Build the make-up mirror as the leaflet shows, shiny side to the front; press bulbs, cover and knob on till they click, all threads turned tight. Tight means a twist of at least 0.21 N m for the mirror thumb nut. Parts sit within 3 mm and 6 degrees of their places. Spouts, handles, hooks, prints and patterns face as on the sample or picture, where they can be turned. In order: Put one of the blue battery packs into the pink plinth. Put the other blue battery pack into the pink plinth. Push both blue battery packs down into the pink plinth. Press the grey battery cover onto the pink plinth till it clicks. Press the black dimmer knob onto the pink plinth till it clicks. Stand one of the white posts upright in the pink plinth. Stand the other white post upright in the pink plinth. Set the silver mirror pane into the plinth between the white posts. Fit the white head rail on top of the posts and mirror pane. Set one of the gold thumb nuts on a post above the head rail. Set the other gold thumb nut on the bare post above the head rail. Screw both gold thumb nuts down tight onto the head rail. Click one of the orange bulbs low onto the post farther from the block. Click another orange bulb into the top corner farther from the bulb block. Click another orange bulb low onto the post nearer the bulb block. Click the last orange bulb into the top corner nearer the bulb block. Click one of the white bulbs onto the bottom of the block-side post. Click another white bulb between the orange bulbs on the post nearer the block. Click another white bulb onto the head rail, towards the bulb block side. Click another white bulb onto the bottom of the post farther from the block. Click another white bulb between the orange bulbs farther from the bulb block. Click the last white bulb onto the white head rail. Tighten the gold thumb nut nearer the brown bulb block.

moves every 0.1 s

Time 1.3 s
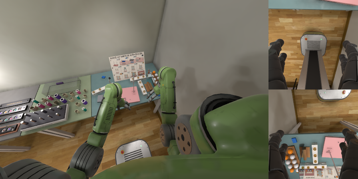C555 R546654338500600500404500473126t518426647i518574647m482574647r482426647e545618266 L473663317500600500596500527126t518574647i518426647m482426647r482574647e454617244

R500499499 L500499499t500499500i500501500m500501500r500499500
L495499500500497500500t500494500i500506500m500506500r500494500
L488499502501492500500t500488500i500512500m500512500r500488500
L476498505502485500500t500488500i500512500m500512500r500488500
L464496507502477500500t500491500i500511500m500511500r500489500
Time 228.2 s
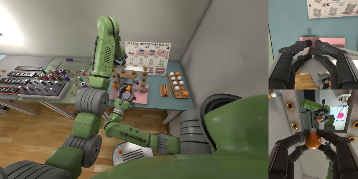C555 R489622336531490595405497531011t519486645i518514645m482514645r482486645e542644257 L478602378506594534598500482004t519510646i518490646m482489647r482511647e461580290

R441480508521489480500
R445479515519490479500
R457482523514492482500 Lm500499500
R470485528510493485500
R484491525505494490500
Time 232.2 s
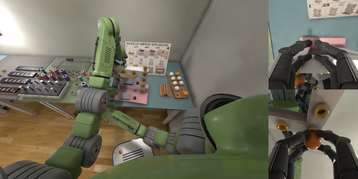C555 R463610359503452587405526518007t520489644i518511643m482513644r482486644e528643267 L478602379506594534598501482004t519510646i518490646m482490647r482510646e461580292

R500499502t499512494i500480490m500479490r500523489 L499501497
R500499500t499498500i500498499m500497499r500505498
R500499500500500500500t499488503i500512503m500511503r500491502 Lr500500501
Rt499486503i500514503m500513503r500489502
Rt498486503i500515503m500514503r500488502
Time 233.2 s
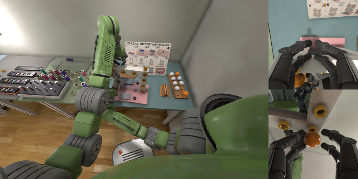C555 R463611355503452588405526518035t518475647i518526647m482526647r482474647e529643264 L478600379506594533598500482004t519510646i518490646m482488647r482511647e462578291

R504513473498502502500m500499500r500501500 L512482503m500501500
R512516468495504505500 L525482502500501500500
R529515470491507509500 L543488497
R546514476487510513500 L556496492
R556511485485513516500 L558500488
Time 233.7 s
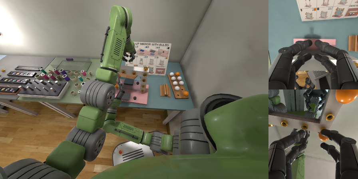C555 R475619341516465592404518523034t518475647i518525647m482525647r482475647e538645259 L495594379506594533598500482004t519510646i518490646m482489647r482510646e471572293

R559510492485515518500 L549500487501499500500
R560509496485516519500 L532504489
R559509499486517520500 L516506493
R559510501487519520500 L506506497
R559511502487519521500
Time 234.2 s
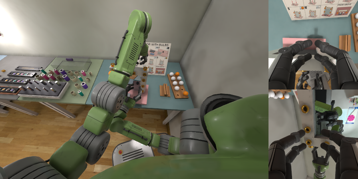C555 R507626339548501588412495548034t518475647i518525647m482525647r482475647e546644256 L510596375506594534598500483004t519510646i518490646m482489647r482511646e478573292

R560511502488520521500 L500501498
R561511503489520520500
R560510505489520520500 L500499498
R561510506489520520500
R561510507490520520500
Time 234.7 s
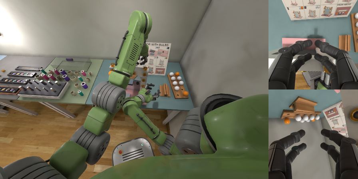C555 R537633341566535566436481575034t518475647i518525647m482525647r482475647e548642254 L511596375506594534598500482004t519510646i518490646m482489647r482511646e478574291

R561510508490519519500
R561508510490518518500
R562508511490518517500
R562508512490517516500
R562508512491515515500
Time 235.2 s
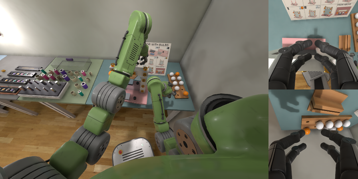C555 R573640346565570530475483595034t518475647i518525647m482525647r482475647e543640265 L510596375506594534598500482004t519510646i518490646m482489647r482511646e478574291

R562509513491513514500
R560512513490511513500
R552515511490508511500
R543516509492506509500
R529514505495503506500
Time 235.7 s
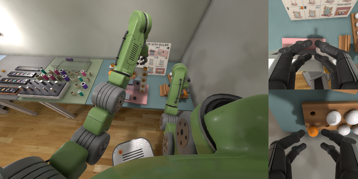C555 R601649352550587505495497600034t518475647i518525647m482525647r482475647e552634285 L510597374506594534598500482004t519510646i518490646m482489647r482511646e478574291

R517511502497501503500
R508505500
R502501499500500500500
hold
R500499499
hold
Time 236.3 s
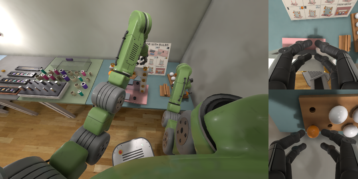C555 R605652353547588502496500600034t518475647i518525647m482525647r482475647e555634287 L510596375506594534598500482004t519510646i518490646m482489647r482511646e478574291

hold
R501503499
R504507499
R506511499
R508514499
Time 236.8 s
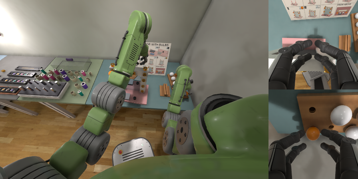C555 R608656353547588502496500600034t518475647i518525647m482525647r482475647e555635286 L510596375506594534598500482004t519510646i518490646m482489647r482511646e478574291

R509515499500500500500
R508515499t500504500i500497500m500496500r500503500
R505511499t500509500i500491500m500491500r500508500
R503507499t500507500i500493500m500494500r500506500
Rt500506498i500492498m500492498r500508498
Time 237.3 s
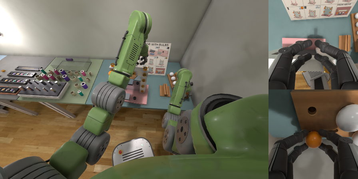C555 R611663353547588501496500600020t518482647i518519647m482519647r482481647e556638285 L510596374506594534598500482004t519510646i518490646m482489647r482511646e478574291

Rt500502500i500498500m500497500r500502500
Ri500495500m500495500r500504500
R500499499t500501500i500498500m500497499r500502500
Rt500508497i500489496m500488495r500511496
Rt500514494i500482492m500481491r500519492
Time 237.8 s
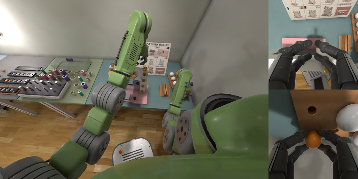C555 R611663353547588502496500600015t518484646i518515646m482515646r482484646e556638285 L510596374506594534598500482004t519510646i518490646m482489647r482511646e478574291

Rt500516493i500479490m500479490r500521490
Ri500481491m500481491
hold
Rt499512495m500482492r500518492
hold
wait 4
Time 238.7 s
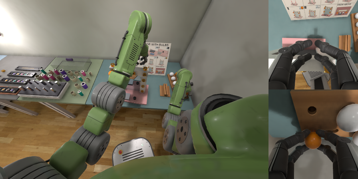C555 R611663353547588502496500600011t519487645i518513645m482513645r482486645e556638285 L510596374506594534598500482004t519510646i518490646m482489647r482511646e478574291

R499495500
R499490500
R499483499
R498477498500499499500
R493471499498494496500
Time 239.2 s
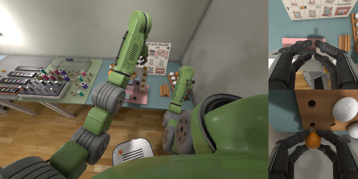C555 R611655353548588502495500600011t519487645i518513645m482513645r482486645e556636287 L510596374506594534598500482004t519510646i518490646m482489647r482511646e478574291

R484470500496487493500
R468477500493477490500
R454486500490468487500
R446493498487463486500
R444497497486462486500
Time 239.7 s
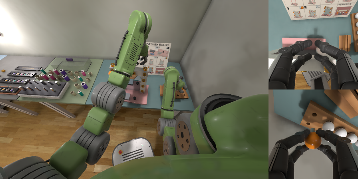C555 R593646354560579515453519586011t519487645i518513645m482513645r482486645e547637278 L510596374506594534598500482004t519510646i518490646m482489647r482511646e478574291

R445499496485462486500
R447499494484462485500t499512494i501482492m501483493r501518492
R450498492484462484500
R452498490485462484500
R454497489485463483500i501482492m501482493r501519492
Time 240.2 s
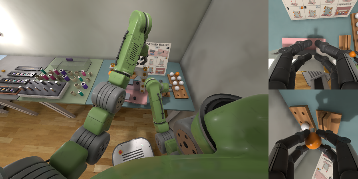C555 R563645351561567541422559520010t519487645i518513645m482514645r482486645e543639261 L510596375506594534598500482004t519510646i518490646m482489647r482511646e478574291

R456496487485464481500i501482492m501482492r501519492
R459495486485464480500i501482492m501482492r501519492
R461495486486464479500i501482492m501482492r501518492
R464495485487465478500i501482492m501482492r501519492
R466495484487466477500i501482492m502482492r501519492
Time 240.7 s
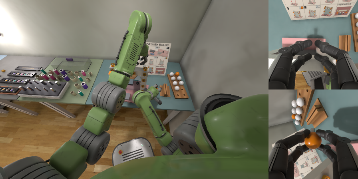C555 R542642344552558563459581459010t519487645i518513645m482513645r482486645e550637249 L510596375506594534598500482004t519510646i518490646m482489647r482511646e478574291

R468495484488466476500i502482492m502482492r502519492
R469495485489466475500i502482492m502482492r502519492
R471496486491467474500i502482492m502482492r502519492
R473497488492467474500i502482492m502482492r502519492
R475499491492467473500i502482492m502482492r502519492
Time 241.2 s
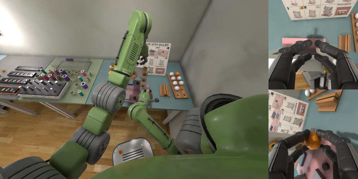C555 R525640338533551579532573440010t519487645i518513645m482513645r482486645e561634244 L510596375506594534598500482004t519510646i518490646m482489647r482511646e478574291

R477500494493468472500i502482492m502482492r502519492
R480500498495468472500i502482492m502482492r502519492
R484501501496468472500t498512495i502482492m502482492r502519492
R489502505498472475500i502482492m502482492r502519492
R494502508499476479500i502482492m502482492r502519492
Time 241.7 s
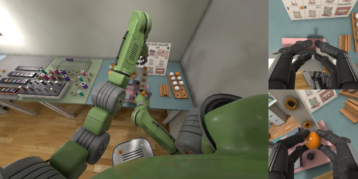C555 R516641339511546588588538470011t519487645i518513645m482514645r482486645e568631239 L510596375506594534598500482004t519510646i518490646m482489647r482511646e478574291

R497500507500483485500i502482492m502482492r502518492
R499499505501489491500i502482492m502482492r502518492
R500500503500494495500i502482492m502482492r502518492
Ri502482492m502482492r502519492
Ri502482492m502482492r502519492
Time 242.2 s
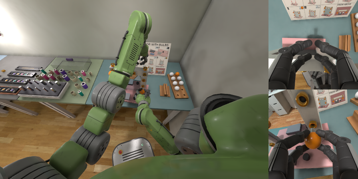C555 R516641342503546589595526483011t519486645i518513645m482514645r482486645e568630235 L510597375506594534598500482004t519510646i518490646m482489647r482511646e478574291

Ri502482492m502482492r502518492
Ri502482492m502482492r502518492
Ri502482492m502482492r502518492e498514501
Ri502482492m502482492r502519492
Ri502482492m502482492r502518492
Ri502482492m502482492r502518492
R499499499i502482492m502482492r502518492 L499500498
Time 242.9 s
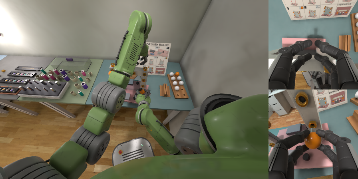C555 R516641342503546589595526483011t519486645i518513645m482514645r482486645e568631235 L510597375506594534598500482004t519510646i518490646m482489647r482511646e478574291

R500499503498500501500i503482492m503482492r503518492 L499502497
R500498506495500501500i503482492m503482492r503518492e485508505 L499505496e500501499
R500498508495500501500i503482492m503482492r503518492e489507504 L499508495e499507497
R500498508i503482492m503482492r503518492 L499509494500500500500
R501498506499500500500i503482492m503482492r503518492 L499508495
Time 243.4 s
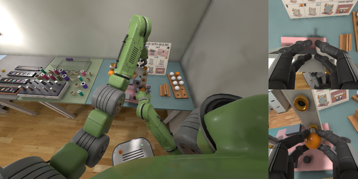C555 R516640346503551586595526482011t519486645i518513645m482514645r482486645e563633236 L510600373506594534598500483004t519510646i518490646m482489647r482511646e478576290

R500499504i503482492m503482492r503518492 L499507496
R500499502i503482492m503482492r503519492 L499504497
Ri503482492m503482492r503519492
Ri503482492m503482492r503519492
Ri503482492m503482492r503519492
Ri503482492m503482492r503519492 Lm500500499r500501501
Ri503482492m503482492r503519492
R499498500t499519490i503473486m503473486r503528485 L500504496
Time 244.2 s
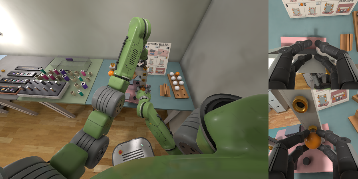C555 R517640347503551586595526481011t519486645i518513645m482514645r482486645e561633237 L510601373506594534598500483004t519510646i518490646m482490646r482510646e477577289

R500498502t499522488i503469482m503469482r503532481 L500507495m500499500
R500499504i503469482m503468482r503532481 L499508495
R501498507t498522488i503469482m503468482r503532481 L499508495m500499501r500501501
R501498509i503470483m503469482r503532482
R502498511t500521489i500469482m500468481
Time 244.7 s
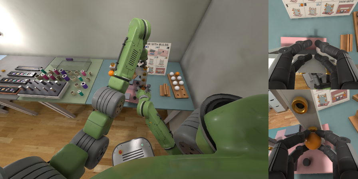C555 R517640348502552585595526481008t519488644i518512644m482513645r482486644e560633238 L510601373506593535599500483004t519510646i518490646m482490646r482511647e477578290

R502498512 Lm500498501
hold
hold
Lm500497501
Lm500497502
R500497507t498515492i500474487m500473486r500529485 L500507496
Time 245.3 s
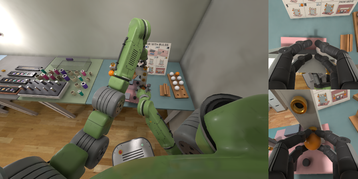C555 R517641349502553585595526481005t521490644i518511643m482512644r482485644e559633238 L510601374506593535599500483004t519510646i518490646m482490646r482511647e477578290

R500498503t499504498i500489496m500487495r500515494 L500504497
R500499501t499490502i500507502m500506501r500497501 L500502497m500497501
Rt499485503i500514503m500513503r500490502 Lm500497501
Rt498485503i500516503m500515503r500489502
Rm500513502r500490501
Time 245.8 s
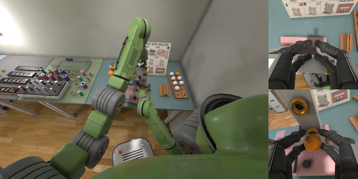C555 R517640349503551586595526481033t519475647i518524646m482524647r482476646e560633237 L510601373506594534598500483004t519510646i518490646m482489647r482510647e477577289

R499498496t499497500i500504500m500505500r500495500 Lr500500499
R499496492t499501500m500500499r500499500
R499493487i500498500m500498500r500502500
R498489481m500498500
R499485475501502501500
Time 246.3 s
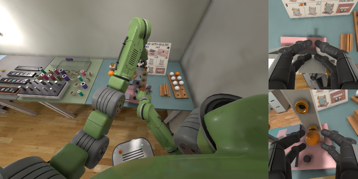C555 R517637343503551586595526481034t518475647i518525646m482526647r482475646e563632236 L510601373506594534598500483004t519510646i518490646m482489647r482510646e477577289

R501482470503507502500
R508480473505514508500 Lm500498500r500501501
R518480482508523515500
R528483497509530521500
R534488513509533526500
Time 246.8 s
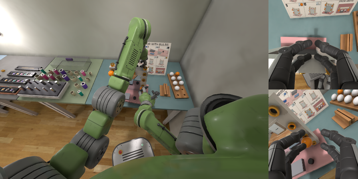C555 R526628335523544587572552455033t518475647i518525647m482525647r482475646e570630239 L510601373506594534598500483004t519510646i518490646m482489647r482510646e477578289

R539494526508534528500
R541497535508533529500
R543499541509533529500
R545500544509533528500 Lm500499500
R546501546509532527500
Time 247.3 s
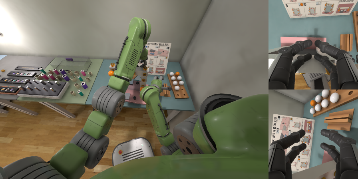C555 R550628356547551572502581441033t518475647i518525647m482525647r482475646e549637248 L510601373506594534598500483004t519510646i518490646m482489646r482510647e477578289

R546502546509530527500
R547503545509528526500 Lm500499501
R548504544508527526500
R549505542507526526500
R550506541507524526500
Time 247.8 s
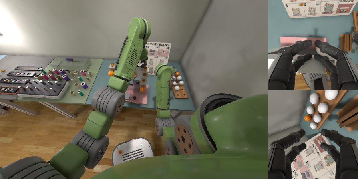C555 R576631379550567555439573468033t518475647i518525647m482525647r482475646e544635279 L510601372506594534598500483004t519510646i518490646m482489647r482510647e477578289

R552509540506522527500
R553511538504521528500
R552514536502519529500
R550518533500517531500
R544521529498514530500
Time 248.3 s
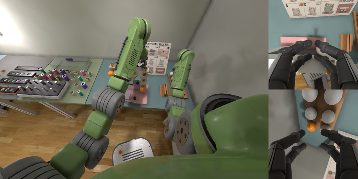C555 R601641399526587542405530498033t518475647i518525647m482525647r482475646e560623305 L510601372506594534598500483004t519510646i518490646m482489647r482510647e477578288

R534523523497510528500
R523521516497506522500
R512515509497503515500
R505508504499502508500
R502503500500501503500 Lr500502500
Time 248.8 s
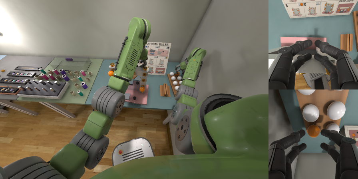C555 R609651406503593535400501506033t518475647i518525647m482525647r482475646e574611316 L510601372506594534598500482004t519510646i518490646m482489647r482510647e477578288

R500500498500500501500
R500499498
hold
Lr500501501
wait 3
R499497498
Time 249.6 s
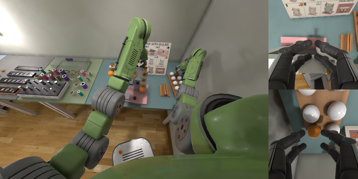C555 R609651406502594535400500505033t518475647i518525647m482525647r482475646e574610316 L510601372506594534598500483004t519510646i518490646m482489647r482511647e477578288

hold
hold
hold
R499505500
R498512503501500500500
R498517505
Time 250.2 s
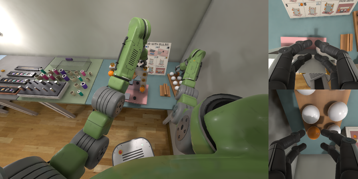C555 R609654407502593536400500505033t518475647i518525647m482525647r482475646e574611316 L510601372506594534598500483004t519510646i518490646m482489647r482511647e477578288

R499519506t500503500i500497500m500497500r500503500
R500517505t500509500i500492500m500492500r500508500 Lm500500499
R499512504t500509500i500491500m500491500r500509500
R499505501t500505498i500493498m500493498r500507498
R499500499t500502500i500499500m500498500r500501500 Lm500499500
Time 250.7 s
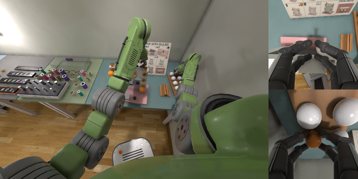C555 R609662410502593536400500505018t518483647i518517646m482518647r482482646e574610317 L510601372506594534598500483004t519510646i518490646m482490646r482511647e477578288

Rt500501500i500499500r500501500
Rt500507498i500491497m500491497r500509497 Lm500499501
R499499498t500513495i500482493m500481493r500519493
Rt500516493i500478490m500476490r500523490 Lm500500501
hold
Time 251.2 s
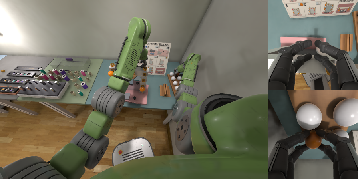C555 R609662410502593536400500505011t519486646i518514645m482516646r482484646e574611317 L510601372506594534598500483004t519510646i518490646m482489646r482510647e477578288

Ri500482492
hold
hold
R500494498
R500489498
R499482498
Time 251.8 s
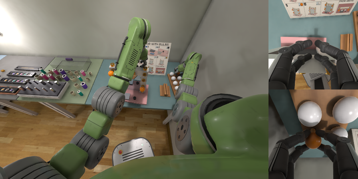C555 R609660410502593536400500506009t519488645i518513645m482515646r482484646e574610317 L510601372506594534598500483004t519510646i518490646m482490647r482511647e477578288

R498476497
R494466495503504498500
R488460490507508495500
R476459481511510492500
R465460472514511489500
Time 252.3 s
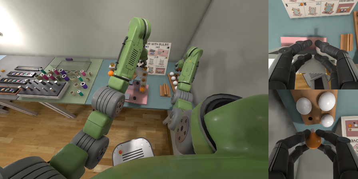C555 R603641405515587546402508517009t519488645i518513645m482515646r482484646e568616312 L510601372506594534598500483004t519510646i518490646m482490647r482510647e477577288

R458465465515509488500
R454470462515506489500
R453476459514503489500 Lm500499500r500501500
R453480458514501488500
R453484457513499487500
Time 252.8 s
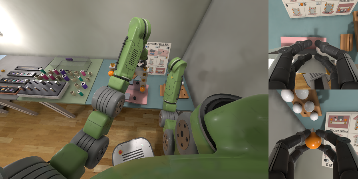C555 R579627385536566566407522529009t519488645i518513645m482515646r482484646e550634288 L510601372506594534598500483004t519510646i518490646m482490647r482511647e477577288

R452488455513497487500
R452492454513495487500
R453495453514493487500
R454498453514491487500t499512495i501483493r501522490
R454499453515489486500
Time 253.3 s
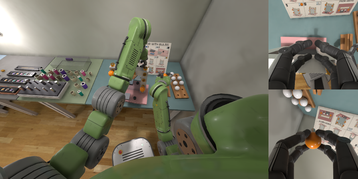C555 R555623362540538583411537526009t519488645i518513645m482515646r482485646e546643252 L510601373506594534598500483004t519510646i518490646m482490647r482511647e477577289

R454499453517486486500
R454498454518484487500e556483444
R453495457519483488500e563477467
R452490461521483489500e560480492
R452483469523483490500e545488509 Lm500499500r500501500
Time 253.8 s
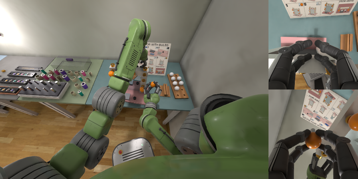C555 R530620341519500598415550516009t519488645i518513645m482515646r482485646e573636230 L510602373506594534598500483004t519510646i518490646m482489647r482511646e477578289

R454478479523484492500 Lr500501500
R463478492521486495500
R475481503517489498500
R486489508511493499500
R494495507506496500500i501483493m501479490r501522490 Lr500500501
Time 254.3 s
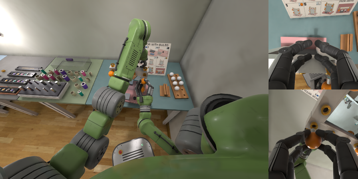C555 R516610340500470595415550516009t519488645i518513645m482515646r482485646e576637232 L510602373506594534598500483004t519510646i518490646m482490646r482511646e477578289

R498498503 L500501496m500499501
R499499500501499500500
Ri501483493m501479490r501522490
Ri501483493m501479490r501522490
Ri501483492m501479490r501522490 Lr500501500
Ri501483492m501479490r501522490
Ri501483493m501479491r501522490
Ri501483493m501479490r501522490
Ri501483493m501479490r501522490
Ri502483493m501479490r501522490
R499500498i502483493m502479491r502522490
